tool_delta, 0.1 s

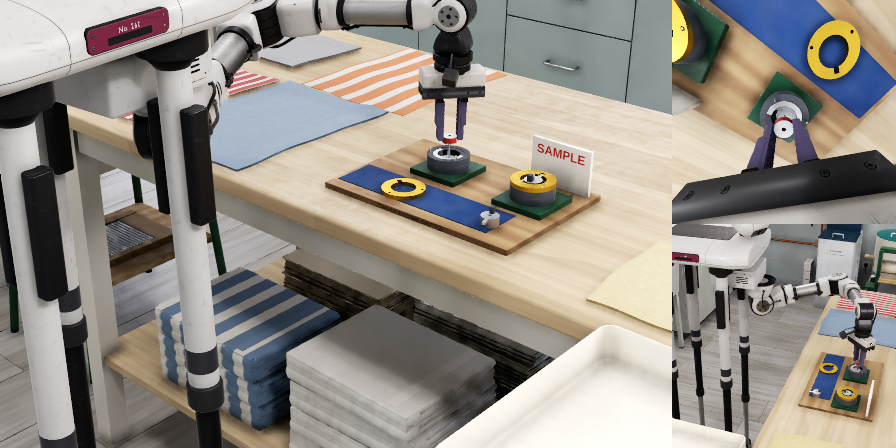R 195 744 1880, 0 100 1, -100 0 -9, 24. Base. Camera 834, -1 44 90, 100 1 0

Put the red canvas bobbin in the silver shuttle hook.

R499500503500500500492 B500500500
